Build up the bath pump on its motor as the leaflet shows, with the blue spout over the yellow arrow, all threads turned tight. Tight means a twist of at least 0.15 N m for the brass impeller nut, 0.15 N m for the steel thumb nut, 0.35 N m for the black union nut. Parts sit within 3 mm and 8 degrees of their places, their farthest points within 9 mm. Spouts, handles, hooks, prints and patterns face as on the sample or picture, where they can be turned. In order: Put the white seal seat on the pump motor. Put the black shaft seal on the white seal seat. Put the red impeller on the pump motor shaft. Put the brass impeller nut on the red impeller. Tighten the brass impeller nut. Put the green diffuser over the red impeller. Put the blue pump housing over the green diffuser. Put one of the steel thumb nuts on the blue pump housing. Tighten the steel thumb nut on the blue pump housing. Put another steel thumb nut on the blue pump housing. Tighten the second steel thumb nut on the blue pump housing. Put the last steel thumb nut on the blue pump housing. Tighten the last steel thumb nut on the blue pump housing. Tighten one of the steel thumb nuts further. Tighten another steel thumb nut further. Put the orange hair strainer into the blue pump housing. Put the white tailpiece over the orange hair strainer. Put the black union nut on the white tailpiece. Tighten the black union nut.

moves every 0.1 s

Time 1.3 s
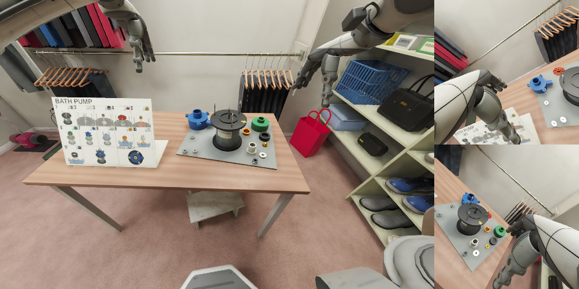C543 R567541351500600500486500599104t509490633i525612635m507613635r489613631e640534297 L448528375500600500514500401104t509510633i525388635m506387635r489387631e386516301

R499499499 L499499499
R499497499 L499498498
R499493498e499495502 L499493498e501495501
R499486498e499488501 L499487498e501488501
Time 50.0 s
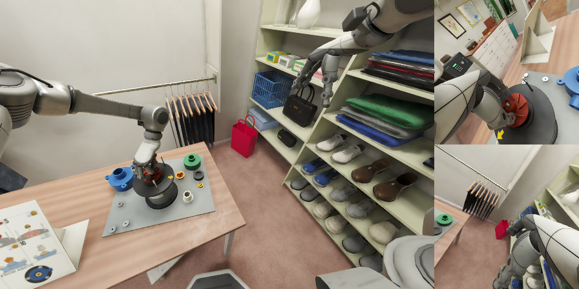C543 R567541350500600500486500599104t509490633i525612635m507613635r489613631e640534296 L432621342500600500533500594036t515474634i526420635m507424635r489455569e398526312

L512469501500503499500t500498500e510481500
L525469504500507500500t501490498i499505499m500504498r500501500e521483506
L537479508500513500500t500501500i500501500m500500499r500500501e533492514
L545492511500517500500i500504500m500499500r500500501e541500518
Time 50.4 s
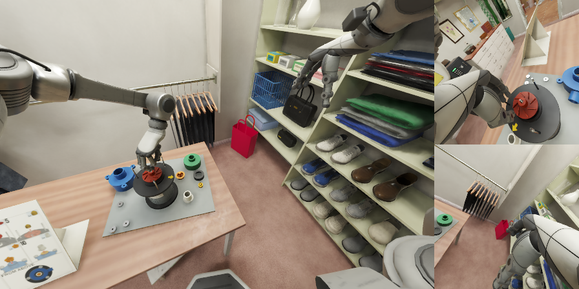C543 R567541350500600500486500599104t509490633i525612635m507613635r489613631e640534296 L439610344500600500539500592029t515469633i525422635m507426635r489457571e405519314

L548500511500519500500t499506501m500498501r500500501
L548501511500519500500
L546504509500519500500
L545509509501519500500
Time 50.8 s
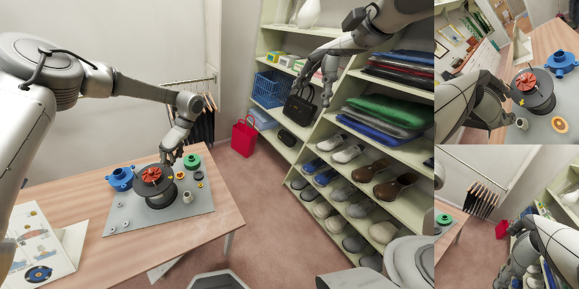C543 R567542350500600500486500599104t509490633i525612635m507613635r489613631e640534296 L461610349500600499565501576034t515474634i526424635m507424635r489457572e423521320

L540520508501519500500
L533530507501519499500
L522540504501519499500
L513545502501520499500
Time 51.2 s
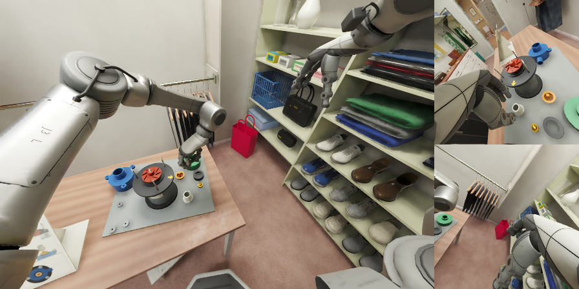C543 R567542350500600500486500599104t509490633i525612635m507613635r489613631e639534296 L475622353500600500583500556034t514474634i526424635m507424635r489457572e439529324

L507549500501520500500e522527504
L504550500501518500500e519529503
L503550500501513500500e517532502
L503548500501508499500
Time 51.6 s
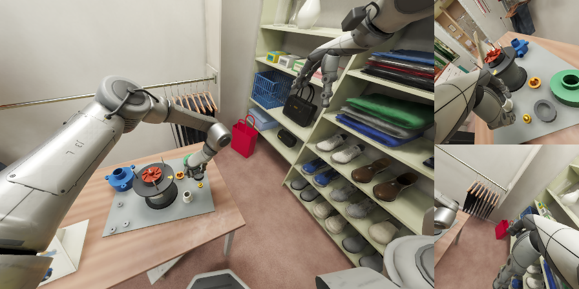C543 R567541350500600500486500599104t509490633i525612635m507613635r489613631e639534296 L478642354500600500594500534034t514474634i526424635m507424635r489457572e447541326

L503541500501504499500
L501530500
L500516499
L500505498500500500500
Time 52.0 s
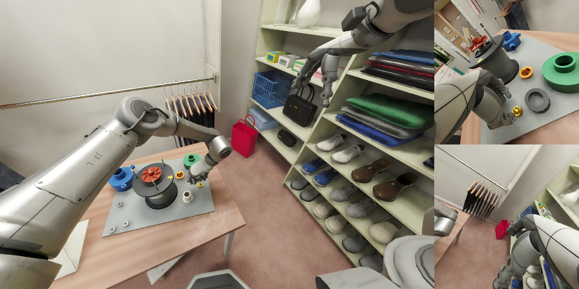C543 R567541350500600500486500599104t509490633i525612635m507613635r489613631e639534296 L480656354500600500595500530034t514474634i526424635m507424635r489457572e450551326

hold
hold
L499510499
L499520500
